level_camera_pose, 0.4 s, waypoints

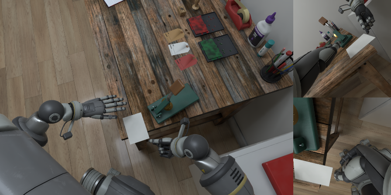R 7 754 118, -91 37 20, 36 93 -8, 13, tips 12 21 104, 13 57 105, 5 37 62, -8 34 56, -18 33 50. L -172 727 216, 25 97 8, -92 26 -29, 25, tips 46 -87 62, 23 -121 81, 4 -129 85, -15 -122 82, -33 -103 71. Camera 1516, -2 93 37, 100 3 0
R502688280409537520536593492013t500500500i500500500m500500500r500500500l500500500 L457682304525597508408526471025t500500500i500500500m500500500r500500500l500500500

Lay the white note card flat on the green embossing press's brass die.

R500688281409538520537593492012t501502500i501499501 Lt501500500m500500499
